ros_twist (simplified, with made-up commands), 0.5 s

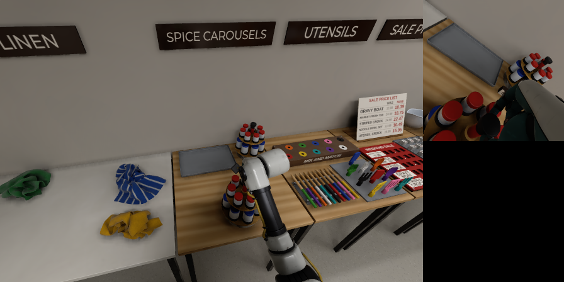R 465 -289 232, 0 1 -100, 99 -12 0, 16, tips 15 25 124, 16 70 125, 7 43 67, -10 40 59, -21 39 54. Base. Head -16 38. Camera 74 -28 781, 75 -22 -62, -28 -96 0

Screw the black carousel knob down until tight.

twist: {linear: {x: 0.001, y: 0.000, z: -0.001}, angular: {x: 0.01, y: 0.01, z: -1.93}}
gripper: {position: 0.002}
thumb: {thumb_x: 0.000, thumb_y: 0.000, thumb_z: 0.000}
index: {index_x: 0.000, index_y: 0.000, index_z: 0.000}
middle: {middle_x: 0.000, middle_y: 0.002, middle_z: -0.005}
ring: {ring_x: 0.000, ring_y: 0.001, ring_z: -0.002}
little: {little_x: -0.001, little_y: 0.003, little_z: -0.004}
cmd_vel: {linear: {x: 0.000, y: 0.000}, angular: {z: 0.000}}
head: {pan: 0.00, tilt: 0.00}
